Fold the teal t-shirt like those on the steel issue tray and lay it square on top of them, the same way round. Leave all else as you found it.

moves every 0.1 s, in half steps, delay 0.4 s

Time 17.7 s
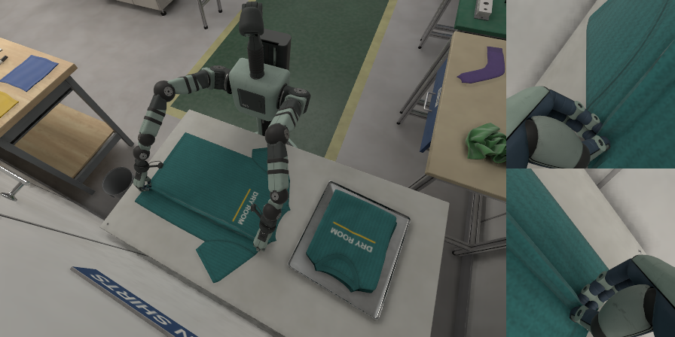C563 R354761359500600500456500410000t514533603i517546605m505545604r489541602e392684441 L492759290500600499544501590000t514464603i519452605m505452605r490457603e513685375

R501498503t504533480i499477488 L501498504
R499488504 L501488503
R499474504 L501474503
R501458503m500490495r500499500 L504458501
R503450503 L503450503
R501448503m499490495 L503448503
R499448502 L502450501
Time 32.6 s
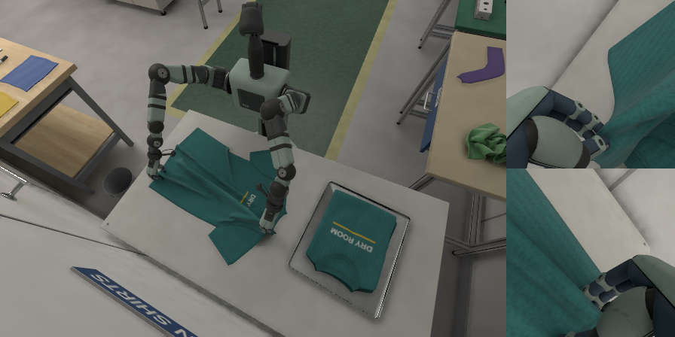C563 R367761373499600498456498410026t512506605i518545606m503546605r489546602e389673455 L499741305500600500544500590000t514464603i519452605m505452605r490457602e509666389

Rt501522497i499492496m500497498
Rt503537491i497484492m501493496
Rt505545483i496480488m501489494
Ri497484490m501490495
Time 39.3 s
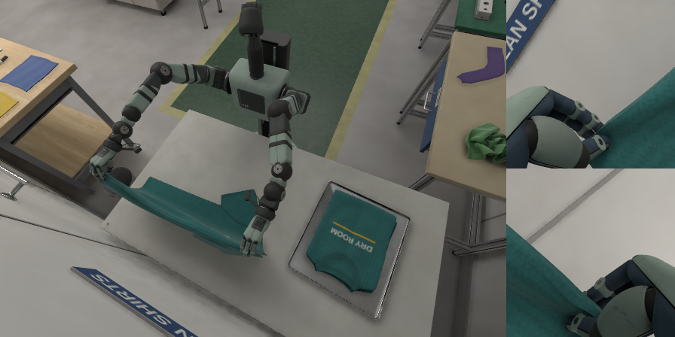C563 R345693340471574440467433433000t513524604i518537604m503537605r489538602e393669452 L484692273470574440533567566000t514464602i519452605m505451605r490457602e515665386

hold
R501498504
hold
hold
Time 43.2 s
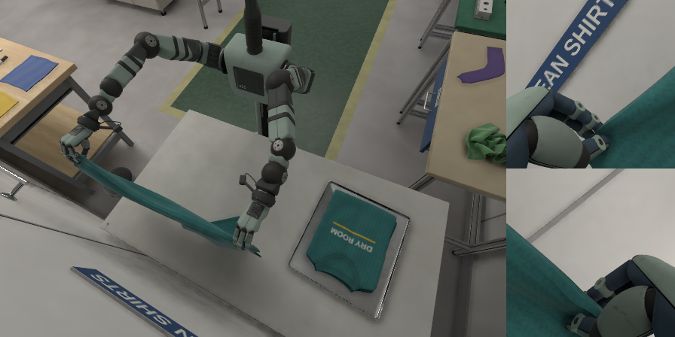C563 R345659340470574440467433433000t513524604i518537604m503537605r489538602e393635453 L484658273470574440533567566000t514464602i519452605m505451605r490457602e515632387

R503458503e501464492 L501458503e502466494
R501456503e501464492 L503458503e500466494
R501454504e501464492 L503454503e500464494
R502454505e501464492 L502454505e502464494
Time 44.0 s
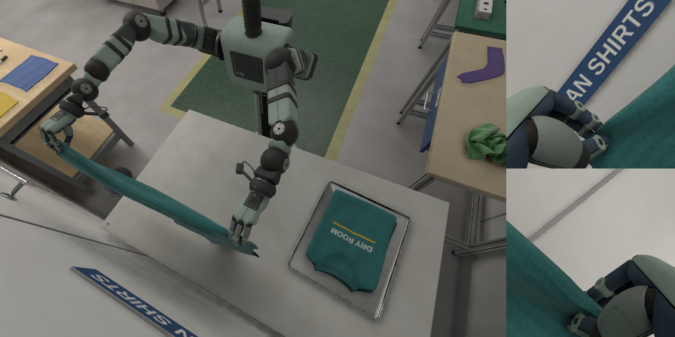C563 R345640340470574440467433433000t513524604i518537604m503537605r489538602e393617453 L484639273470574440533567566000t514464602i519452605m505451605r490457602e515613387

R501480503e499482491 L503480503e498482493
hold
hold
hold
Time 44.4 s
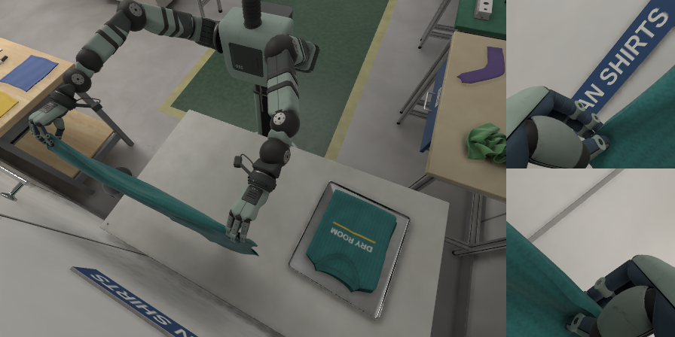C563 R345632340470574440467433433000t513524604i518537604m503537605r489538602e393608453 L484631273470574440533567566000t514464602i519452605m505451605r490457602e515604387

hold
hold
hold
R502496505
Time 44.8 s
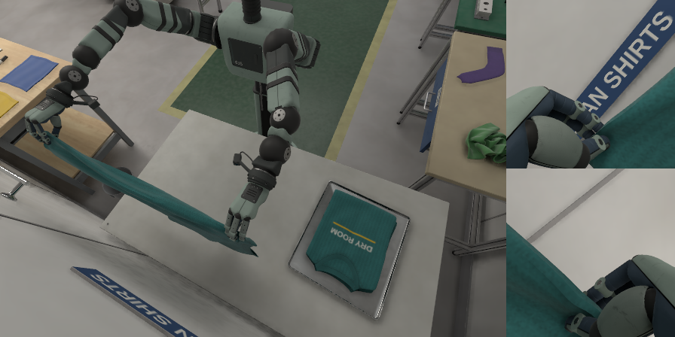C563 R345630340470574440467433433000t513524604i518537604m503537605r489538602e393605453 L484629273470574440533567566000t514464602i519452605m505451605r490457602e515601387

hold
hold
hold
hold
hold
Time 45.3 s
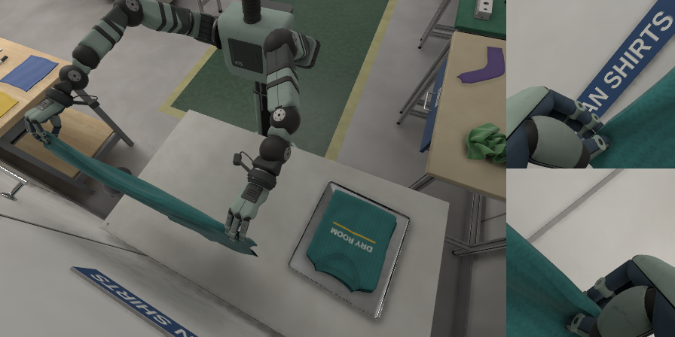C563 R345630340470574440467433433000t513524604i518537604m503537605r489538602e393605453 L484628273470574440533567566000t514464602i519452605m505451605r490457602e515601387

hold
hold
hold
R506500508 L504500508
R508506513 L508506513
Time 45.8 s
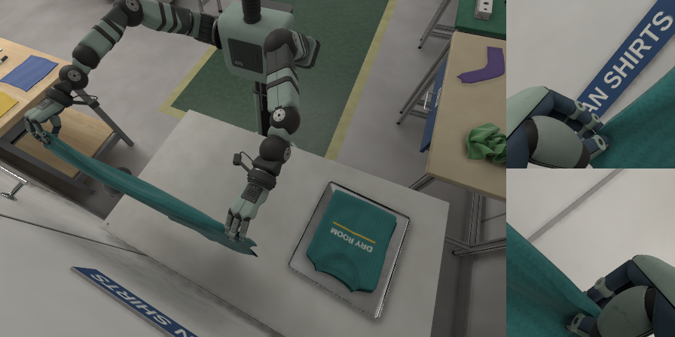C563 R345630340470574440467433433000t513524604i518537604m503537605r489538602e393605453 L484629273470574440533567566000t514464602i519452605m505451605r490457602e515601387

R510514520 L511512523
R515522529 L514518532
R520532539 L519528543
R522540546501500498500 L523538548502500501500
R525548551503500499500 L526546554503500499500
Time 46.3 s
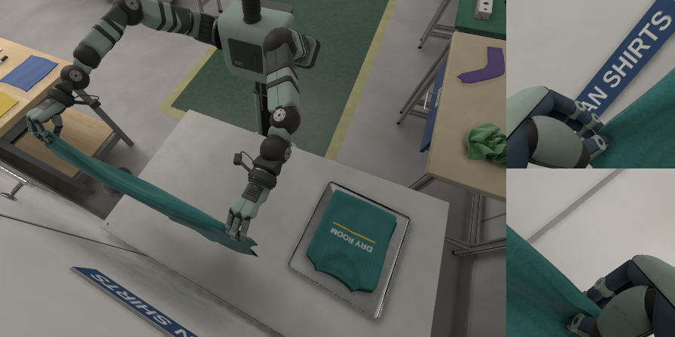C563 R346631341470574440467433433000t513524604i518537604m503537605r489538602e392604455 L485630274470574440533567566000t514464602i519452605m505451605r490457602e514600388

R528552552503500499500 L528552554503500499500
R528556554503500497500 L530556555504500499500
R528556554 L530556555504500499500
R528554554504498499500 L530556555503500497500
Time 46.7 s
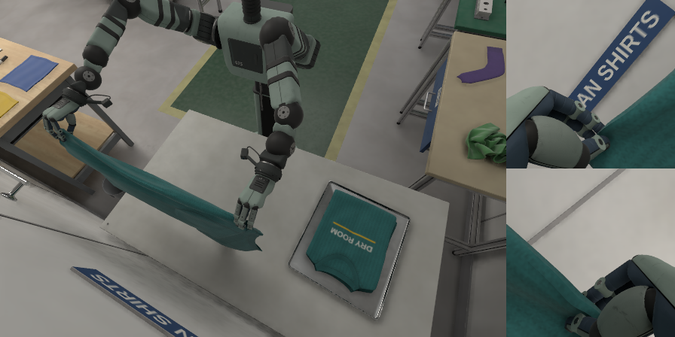C563 R350639350470575440467433433000t513524604i518537604m503537605r489538602e389602464 L488637283470574440533567567000t514464602i519452605m505451605r490457602e512595394

R528554554504500499500 L529554557503500497500
R528554554503500499500 L529554557
R530554553503500499500 L528554554503500499500
R528554552504500499500e481522529 L528556554504500499500
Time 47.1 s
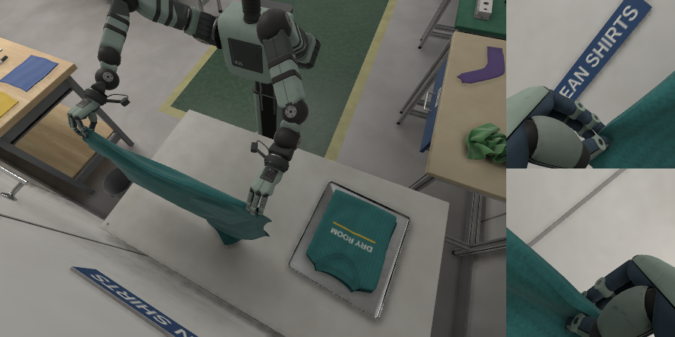C563 R356651361471576442466435432000t513524604i518537604m503537605r489538602e386603473 L494650295471576442534565568000t514464602i519452605m505451605r490457602e511594396

R528556554505500498500e479526529 L530556555504500499500
R528556554 L530556555e507518475
R528554552503498499500 L530556555503500499500e511524468
R528556554 L530556555504502499500
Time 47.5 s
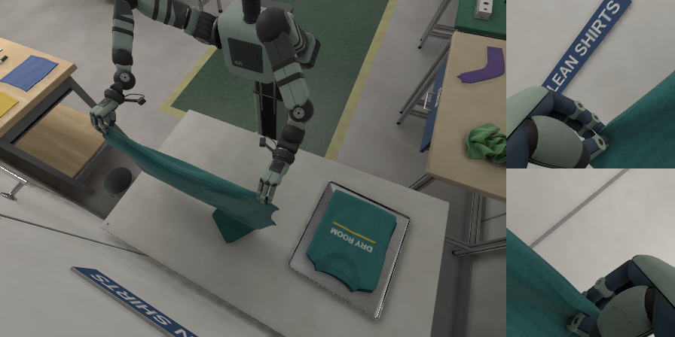C563 R361664373472578444465437430000t513524604i518537604m503537605r489538602e382606480 L500662307473578443535563570000t514464602i519452605m505451605r490457602e511594396

R528554554503500499500 L528556554504502499500
R530554555503500499500 L530556553503500499500
R530554553503500499500 L530558555503500499500e587538444
R528556552503500499500 L530558555504500499500e623540446
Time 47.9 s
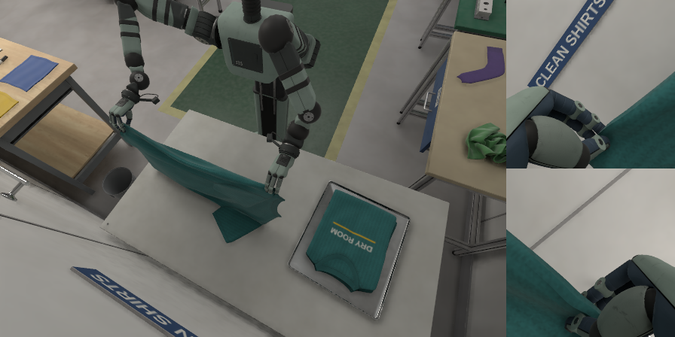C563 R367676384473579446465439429000t513524604i518537604m503537605r489538602e378613487 L506675318473579445535561571000t514464602i519452605m505451605r490457602e514598389

R528556554503500499500 L530556555504502499500e641554454
R530554555503498499500 L530556555503502499500e657574468
R528554554503498499500 L529556557503502499500e666590486
R528556554504500499500 L526554558e657600504
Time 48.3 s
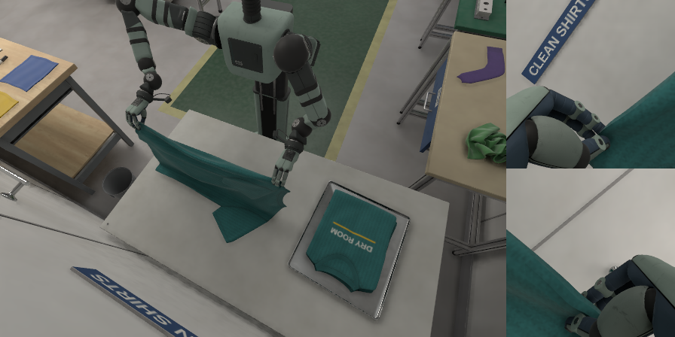C563 R373689396474581447464441428000t513524604i518537604m503537605r489538602e374623494 L511688330475581447536558573000t514464602i519452605m505451605r490457602e532606378

R525556555 L524554557503502499500e636606524
R525556555502500501500 L525556555e613606535
R523554555503500499500 L525556555502502501500e592604545
R523556555503500499500 L525556555503502499500
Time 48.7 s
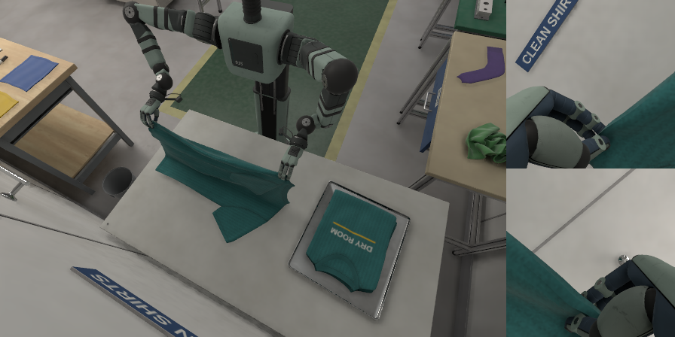C563 R378700406475582449464443426000t513524604i518537604m503537605r489538602e372635500 L517699340475583450536556574000t514464602i519452605m505451605r490457602e558619373

R524554553503500499500e500546483 L523556555503502499500e554580551
R523552550e503548492 L523552550e546570550
R521548548503500499500e506546496 L524546547502500501500e535556546
R522546546504500499500e508544503 L520544545503500499500e526546541
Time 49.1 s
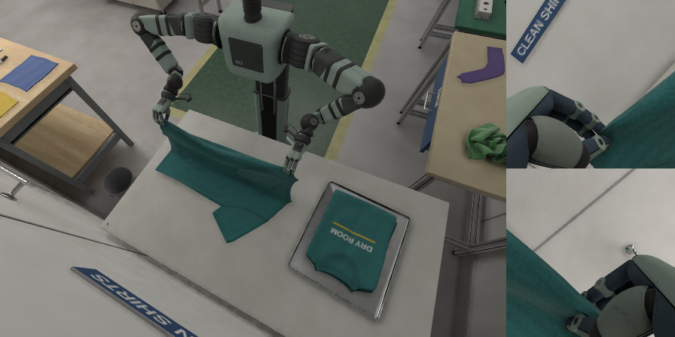C563 R384713419476584451463446425000t513524604i518537604m503537605r489538602e372650500 L524713353476584451537554576000t515464602i519452605m505451605r490457602e587647383

R522544541e512542519 L519544543503500499500m499512494e522544540
R520542541e515540531 L521544543503500499500r500501500e520538539
R519542543503500499500e517536536 L521544543e517534538
R519544543e519534536 L521542543503500499500t504470481i497522489e515532537
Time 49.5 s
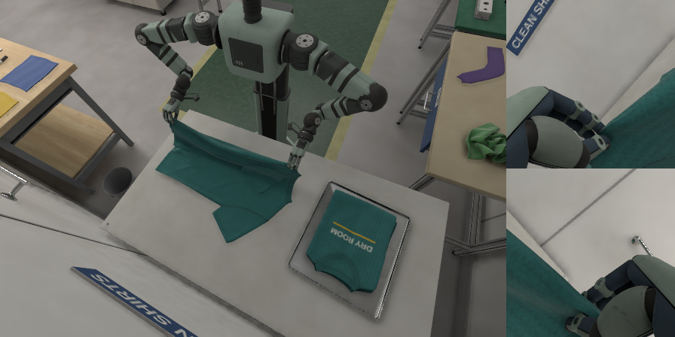C563 R389723428477585452462447424000t513524604i518537604m503537605r489538602e372657500 L528723362477585453537553576000t515464602i519452605m505451605r490457602e594658391

R520546545503500499500e522534535 L520544545504500499500e514532539
R525550549504500499500e524536536 L523550550e513534543
R526554554504500499500e528536535 L526556554503500499500t503471481i497523489e509538546
R527556556503500497500e530536536 L529556557503500497500e507536547
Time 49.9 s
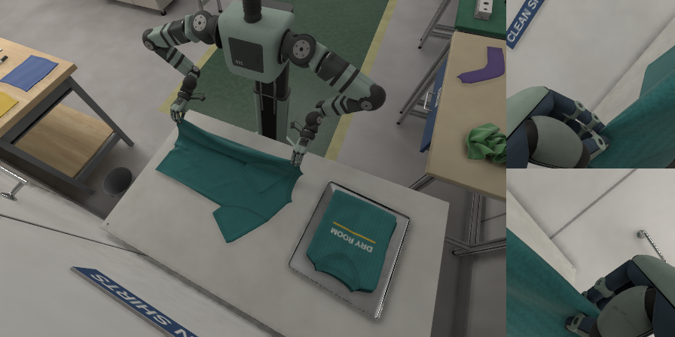C563 R394734437477586454462449423000t513524604i518537604m503537605r489538602e377668507 L533734372478586454538551577000t515463602i519451605m501453605r490458602e599668401

R527554556503500497500e530534534 L529554557e505532546
R526548552e531530532 L526548554503500499500r500501500e504528544
R521540548503500499500e528524529 L523540548e504522542
R520530541e525516526 L520530541503500499500t504470481e504516537
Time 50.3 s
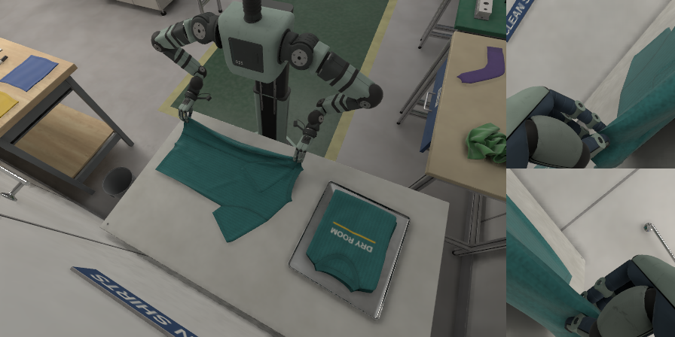C563 R399745448478587456461451422000t513524604i518537604m503537605r489538602e382676515 L538745383478587456539549578000t515462602i518451606m501455604r490458602e601676411

R517518531e520510522 L516520533e504510531
R511510523e515506518 L511510523i498524488e503506522
R506506513e509502512 L506504513m503510496e502502513
R502502505 L502502505
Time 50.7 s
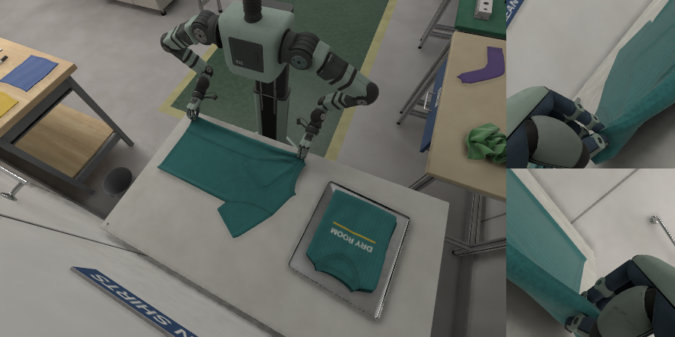C563 R404755459479588458461453421000t513524604i518537604m503537605r489538602e389681521 L544755394479588458539547579000t514462602i518451606m501455604r490459602e602681420

Lm502510495
Lm500511494
hold
hold
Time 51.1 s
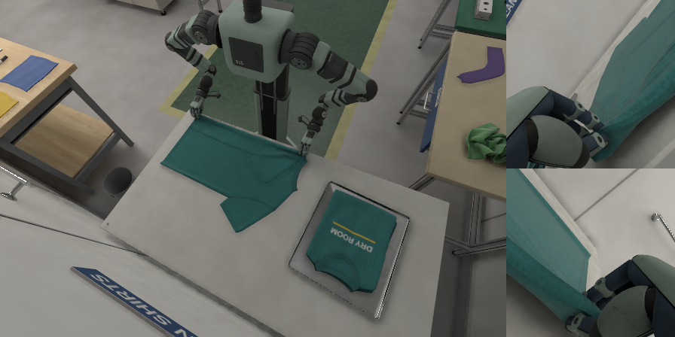C563 R406757463479588458461453421000t513524604i518537604m503537605r489538602e391682523 L546757398479588458539547579000t515462602i519451606m502454604r490459602e603682423

hold
R498500499 L499500497
hold
hold
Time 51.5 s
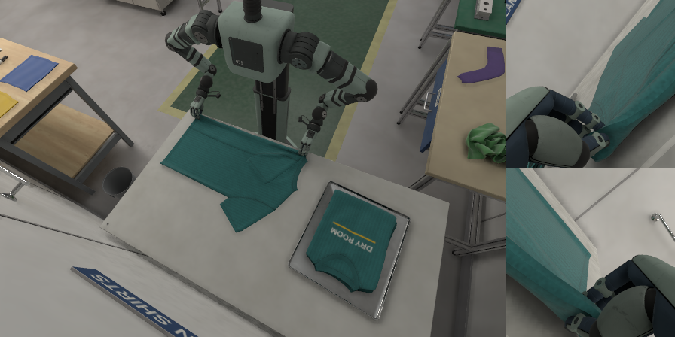C563 R406757463479588458460453421000t513524604i518537604m503537605r489538602e391682523 L546757398479588458540547579000t515462602i519451606m502455605r490459602e602682423

R500500500 Lr500501500
hold
hold
R502498501
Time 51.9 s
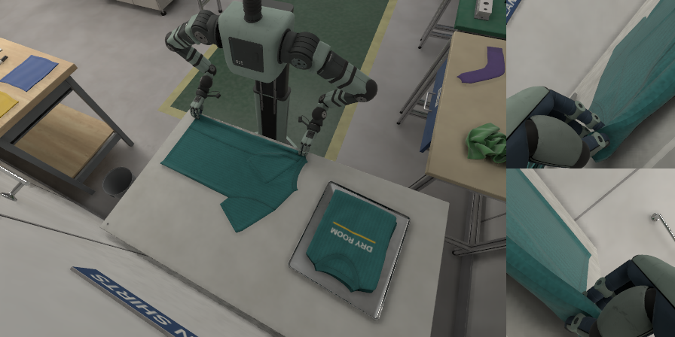C563 R406758463479588458460453421000t513524604i518537604m503537605r489538602e391682523 L545757398479588458540547579000t515462602i519451606m502455605r490459602e602682423

R501496503t504531486i498486492m501494496r500503501 L501498503t502476486i497520491m501506496r500497500
R501496503t501516495i500503500m500507500r500508500e503494510 L501496503t499494496i498507496m501497499r500493500e505496510
R501496503t500500501i500518502m500517501r500517501e504494512 L501496503t497513501i498494499m501488500r500484500e506496513
Rt500495501i500520502m500520501r500515500 Lt497519502i498491500m501487501r500487500
R499498502t500490502i500519500m501518500r501509499 Lt498520502i499490500m501488501
Rt500494501i500509500m500508500r501507499 Lt499511501i500494500m500495500r500494500
Rt500498500i500502500m500502500 Lt500503501i500498500m500499500
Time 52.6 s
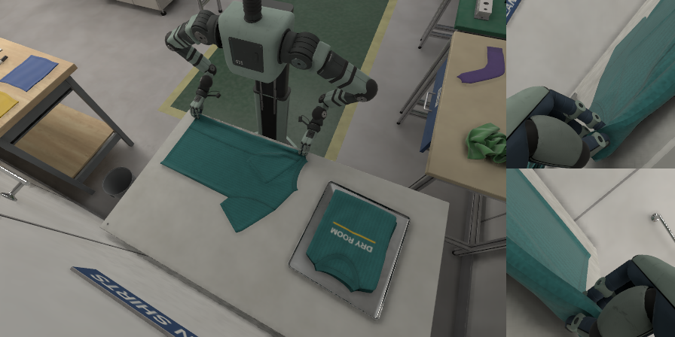C563 R406757463479588458460453421001t513525604i517538604m503539605r489541602e391682524 L546757398479588458539547579000t516462602i520450606m502454605r490457602e603681424

hold
Rm500499500 Li500501500
Lt500499500
hold
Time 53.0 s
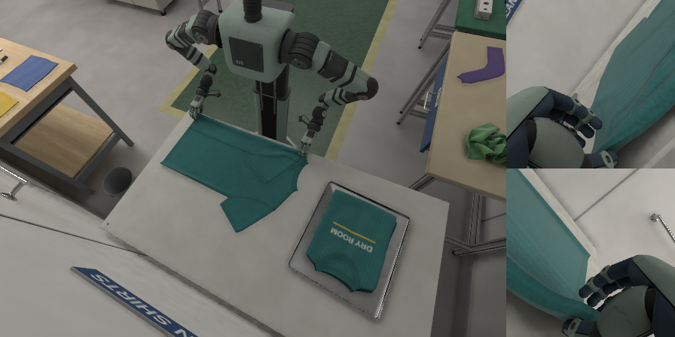C563 R406757463479588458460453421028t513519605i518560605m503560605r490557602e391681525 L546757398479588458540547579029t512482604i518440605m503440605r490442602e603681424

Rt500499500i500501500m500501500r500501500 Lt500500499i500499500m500499500r500499500
R502498505t500495500i500505500m500504500r500504500 L502496505t500504500i500496500m500496500r500496500
R506494513t500492500i500508500m500508500r500508500 L505490510t500508500i500492500m500493500r500492500
R513488524t500490500i500510500m500510500r500510500e506490519 L509480516t500510500i500490500m500490500r500490500e510486514
R515480531t500492500i500508500m500508500r500508500e510482527 L510470520t500510500i500491500m500491500r500491500e515476518
R512462527e503470527 L507456517e517468512
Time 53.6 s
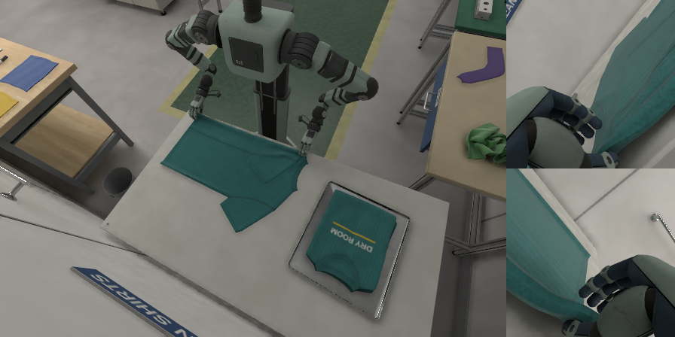C563 R406757463479588458460453421027t513520604i518559606m503559605r490560602e391681525 L546757398479588458540547579027t513480605i518441605m503441605r490440602e603681424

R505448515e495460521 L499448504e518464504
R496450494e486460510 L486456485t500501500e512470496
R484462473503498499500e480464497 L473470467503500499500e505480487
R475474457505498498500e475470487 L465480454505500498500e499488478
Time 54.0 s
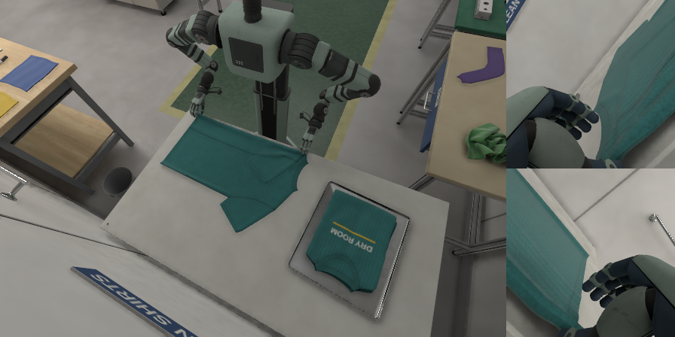C563 R409753469479588458460453421048t513509605i518570606m503570605r490570602e393677530 L547751402479588458540547579049t513491605i518430605m503430605r489429603e606676427

R468484446507500498500 L463488449507500498500e498494476
R470488447505500498500 L466490452505500498500
R474490453505500498500 L470490460505500498500
R482492466 L478492471
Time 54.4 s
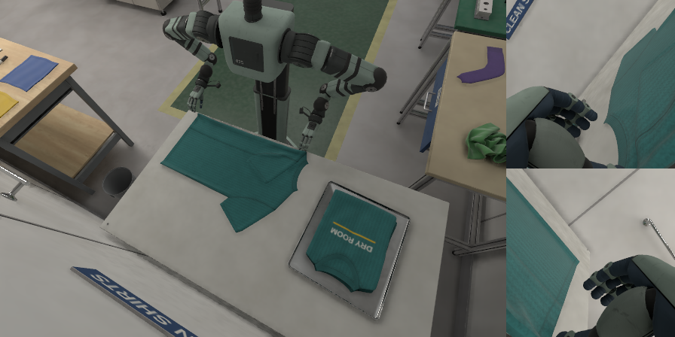C563 R407743466480589459461454420050t513508605i518571606m503571605r490571602e388669530 L544743398480589459540545580053t512493605i518428605m503428605r489428602e608671424

R488496479 L487496483
R494498492501500498500
L498500499
L500500500
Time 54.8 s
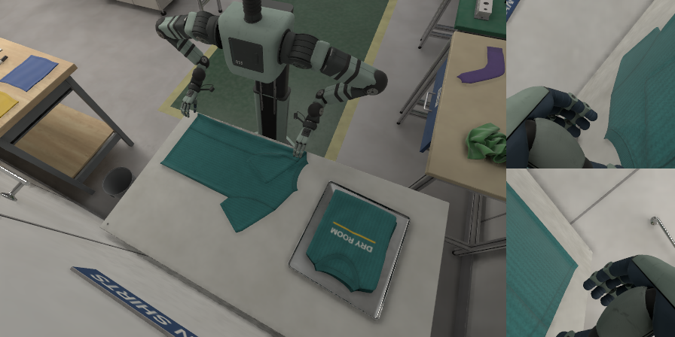C563 R401741457481591463460458418050t513508605i518571606m503571605r490571602e385667526 L537741389482591463540542581053t512493605i518428605m503428605r489428602e607671421

hold
hold
R498500495 L494500494503500499500
R494500487503500499500 L486500485
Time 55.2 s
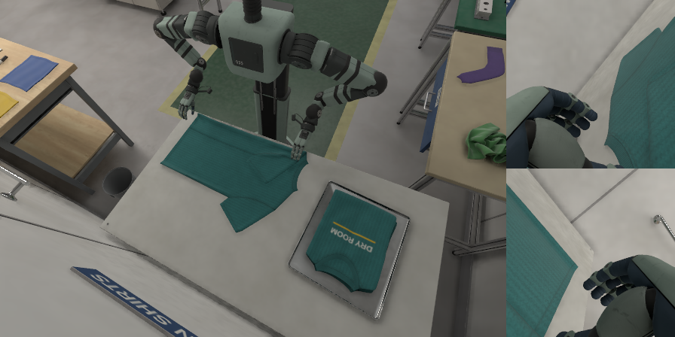C563 R400741454482591463460459418050t513508605i518571606m503571605r490571602e384665525 L535741387482591463541541582053t512493605i518428605m503428605r489428602e607671420

R486500474505500498500 L471500469505500498500
R482500462508500496500 L456500455508500496500
R475500449510500497500 L444500442508500496500
R473500444510500495500 L436500435510500497500
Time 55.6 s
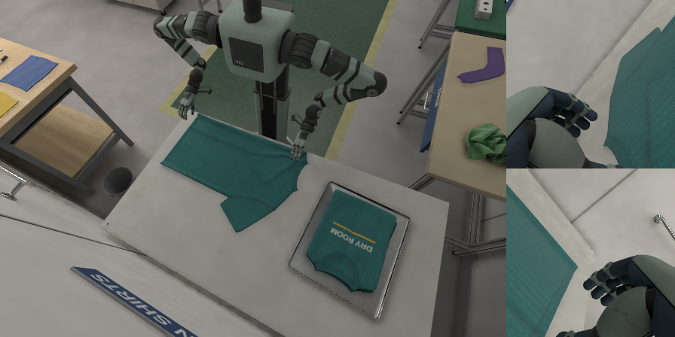C563 R399741453482591463460459418050t513508605i518571606m503571605r490571602e383665525 L534741386482592464541540582053t512493605i518428605m503428605r489428602e606671419

R472500441510500495500 L433500432510500495500
R472500441510500495500 L433500432510502495500
R471500443510500495500 L433500432510502497500e462516446
R471498443510500495500 L435498433510500497500
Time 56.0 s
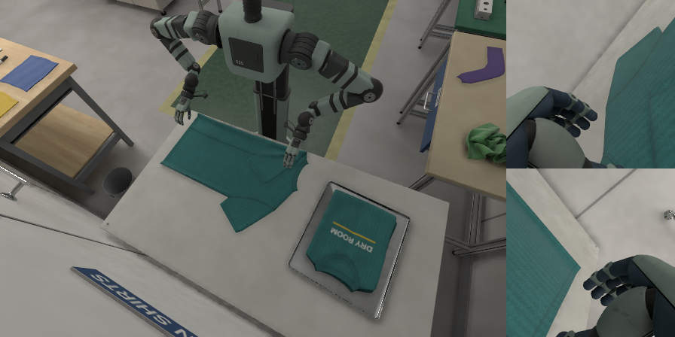C563 R395741444485594469459465416050t513508605i518571606m503571605r490571602e381664522 L524741375485594469541535584053t512493605i518428605m503428605r489428602e603676416

R474500442511500493500 L435500433510500495500
R473500444511500493500e491510471 L435500433510500495500e441518443
R470498445512500496500e489514464 L435498433510500495500e433514438
R473500444512500496500e491522459 L434500434510502495500e424512439
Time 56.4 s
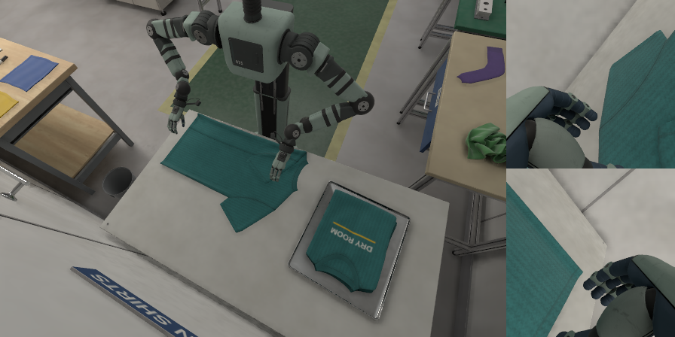C563 R388742431488596476457473413050t513508605i518571606m503571605r490571602e379662517 L509741360488596476543527586053t512493605i518428605m503428605r489428602e596682407

R475502445511500493500e493526453 L435500433510502495500e418512444
R474504446511500493500 L435500433510500495500
R477512450510500495500 L436504435510500495500
R478522454510500497500 L438510436510502497500e406494459
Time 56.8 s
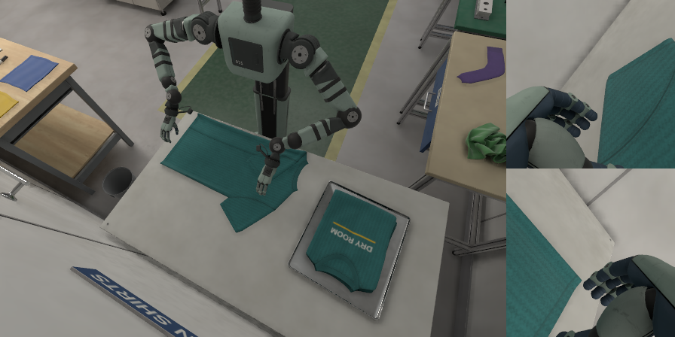C563 R382742418492598484456482412050t513508605i518571606m503571605r490571602e377664511 L494742345492598482543519588053t512493605i518428605m503428605r489428602e583686394

R481534457508500496500 L445524438510502497500e408492466
R483540462508500496500 L453538439508500494500
R488540468507500498500 L462546446508500496500
R488536473504500499500 L468544453507500498500
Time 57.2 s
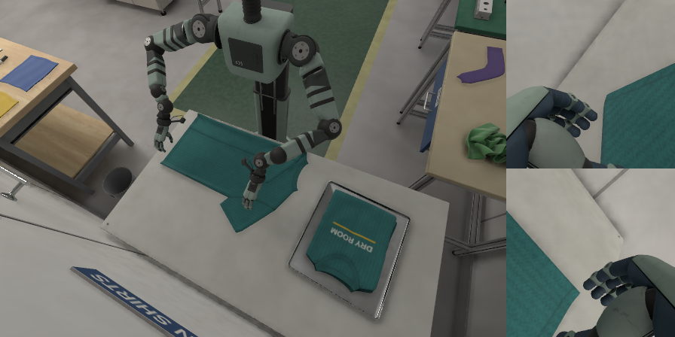C563 R376745405496600493456492411050t513508605i518571606m503571605r490571602e376673498 L478743329496600491544510589053t512493605i518428605m503428605r489428602e558688381

R492526480503500499500 L480534467505500498500
R496514488 L490520481
R499506496 L498508493
hold
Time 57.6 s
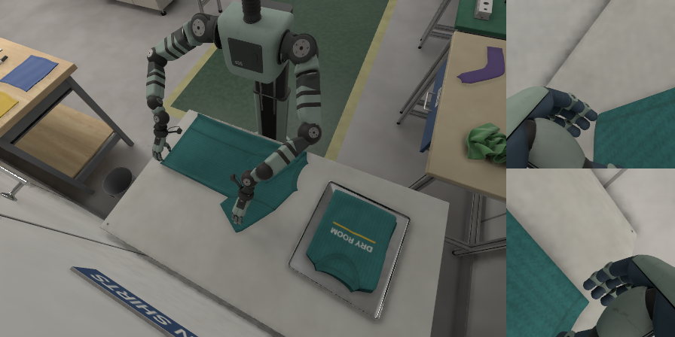C563 R372754398499600498456497410050t513508605i518571606m503571605r490571602e378679488 L469752316499600498544502590053t512493605i518428605m503428605r489428602e539686378

L504498501
hold
hold
L502498501
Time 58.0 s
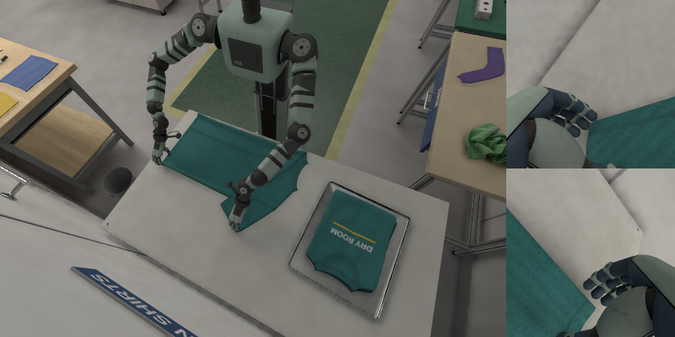C563 R371756396499600498455498410050t513508605i518571606m503571605r490571602e379681486 L467755314499600499545501590053t512493605i518428605m503428605r489428602e534686378

hold
R503496503
hold
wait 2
R503502499t500504500i500498500m500497500r500497500 L502502501
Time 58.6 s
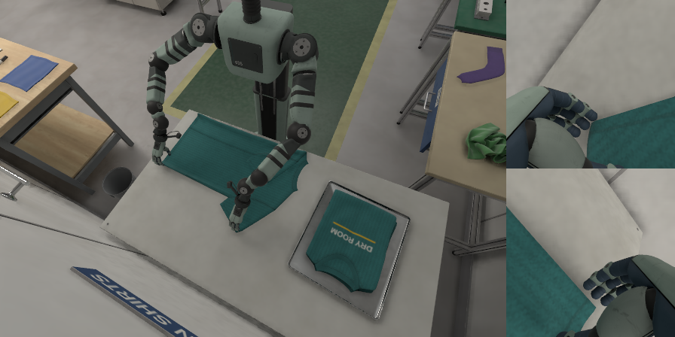C563 R371756396499600498455498410050t513508605i518571606m503571605r490571602e379681486 L467755314499600499544501590053t512493605i518428605m503428605r489428602e534686378

R501506496t500505500i500496500m500495500r500495500 L502506501
R498508493 L502508501
R496510492t500501500i500500499m500499500 L502510501
R496512492t500507499i500497499m500498499r500495500e509516486 L502512501
R499512491t500501500i500498500m500499500r500499500 L502512501
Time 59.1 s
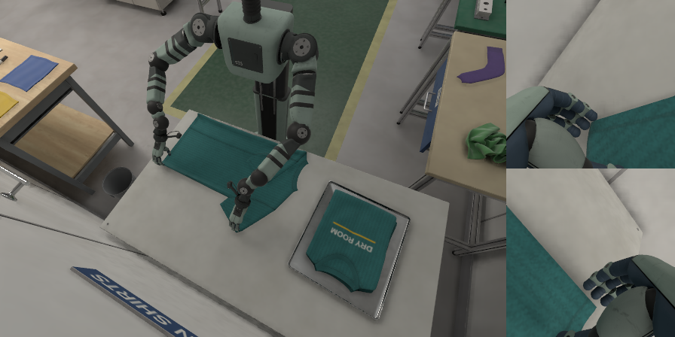C563 R371757396499600498455498410047t513510605i518570606m503569605r490570602e379681486 L467756314499600499544501590053t512493605i518428605m503428605r489428602e533686378

R500510494t500504500i500497500m500498500r500498500 L504510501
R499504496t500498500i500499500m500500501r500502500 L503506503
R500502500t500498500 L503504503
hold
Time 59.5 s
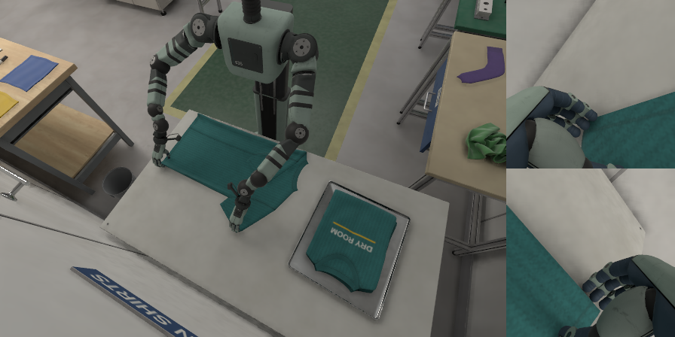C563 R370760394499600499455498411038t513516604i518566605m503566605r490564602e381684484 L467759313499600499544501590053t512493605i518428605m503428605r489428602e531686378

Rt499498500
Rm500500499
Rt499498500
hold
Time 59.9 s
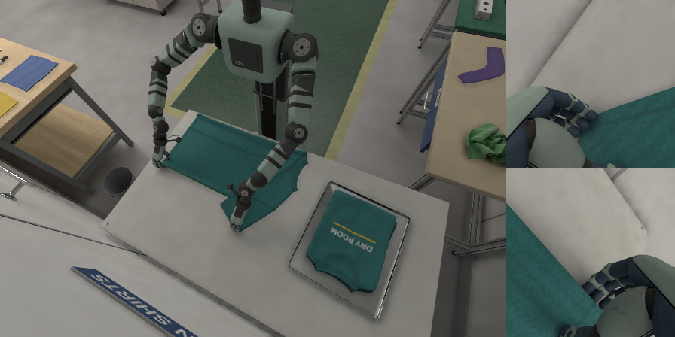C563 R370761393499600498455498411039t513514604i518565605m503565606r490566602e381684483 L467760313499600499544501590053t512493605i518428605m503428605r489428602e531687378

hold
Rt500498500 L503498503
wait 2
Rt500498501
hold
L503500503
Rt500499500 L503504503
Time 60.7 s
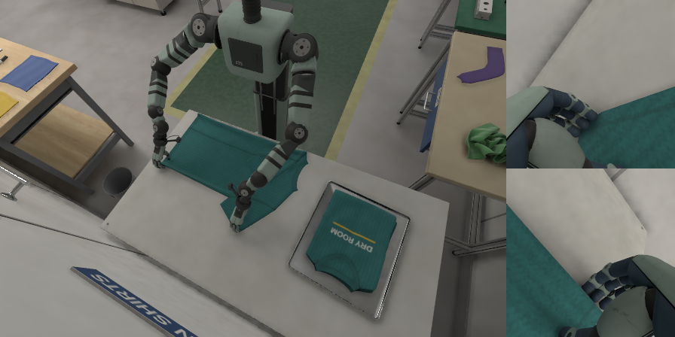C563 R370761393499600498455498411040t513513605i518565605m503566605r490566602e381684483 L467760313499600499544501590053t512493605i518428605m503428605r489428602e531687378

L502504501
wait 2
R503502503t500501500i500499500m500499500r500499500 L504504506t500499500i500502500m500502500r500501500
R504502506t500505500i500496500m500496500r500495500 L506504508t500495500i500505500m500505500r500505500
R504500508 L506504508
R504500508t500505500i500496500m500496500r500495500 L506504508t500495500i500505500m500505500r500505500
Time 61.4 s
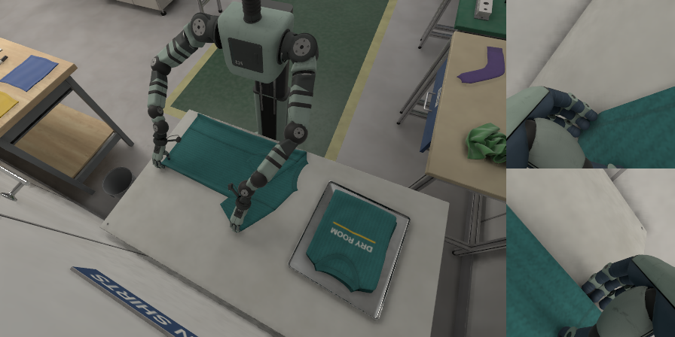C563 R370761393499600498455498411040t513513605i518565605m503566605r490566602e381684483 L467760313499600499544501590053t512494605i518428605m503428605r489428602e531687378

R504502506t500504500i500496500m500496500r500495500 L507504511t500496500i500505500m500505500r500505500
R504502506t500504500i500496500m500496500 L507504511t500496500i500505500m500505500r500505500
R504502508t500504500i500496500m500496500r500496500 L506504508t500496500i500505500m500505500r500506500
R504502508t500504500i500496500m500496500r500496500 L506504508t500496500i500505500m500505500r500506500
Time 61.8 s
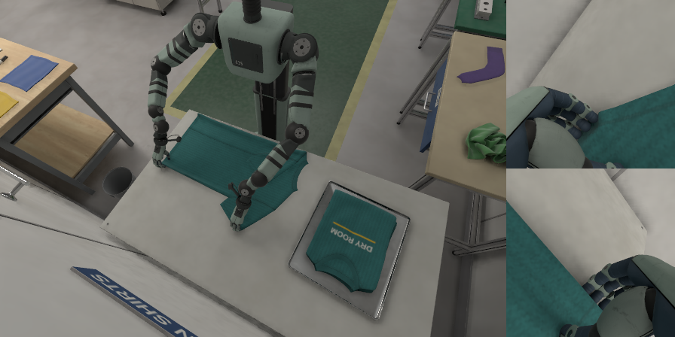C563 R370761394499600498455498410033t513516605i518562605m503563605r490562602e381684483 L467760314499600499544502590046t512491605i518432605m503432605r489432602e532687378

R504502506t500504500i500496500m500496500r500496500 L506504508t500496500i500505500m500505500r500506500e504510506
R506502506t500504500i500496500m500496500r500496500 L507504509t500496500i500505500m500504500r500506500e504510506
R506500508t500504500i500496500m500496500r500496500 L507504509t500496500i500505500m500504500r500506500
R504502508t500504500i500496500m500496500r500496500 L506504508t500497500i500505500m500504500r500506500
